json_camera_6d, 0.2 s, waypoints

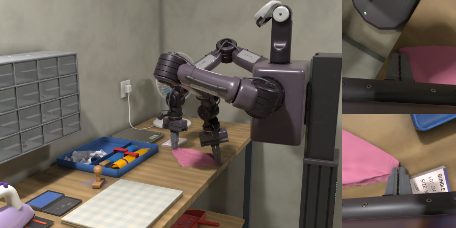R 16 140 1773, -2 98 19, -72 -14 67, 2. L 190 180 1605, 21 92 32, -98 20 8, 2. Base. Camera 1405, -1 -97 -24
{"right": {"position": [0.016, 0.140, 1.773], "rotation": [-0.689, 0.127, -0.714, -0.725, -0.141, 0.675], "gripper": 0.002}, "left": {"position": [0.190, 0.180, 1.605], "rotation": [-0.012, 0.332, -0.943, -0.977, 0.197, 0.081], "gripper": 0.002}, "base": [0.000, 0.000, 0.000]}

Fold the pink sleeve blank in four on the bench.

{"right": {"position": [0.013, 0.142, 1.768], "rotation": [-0.692, 0.129, -0.711, -0.722, -0.144, 0.677], "gripper": 0.000}, "left": {"position": [0.187, 0.181, 1.601], "rotation": [-0.011, 0.331, -0.943, -0.977, 0.197, 0.081], "gripper": 0.003}, "base": [0.000, 0.000, 0.000]}
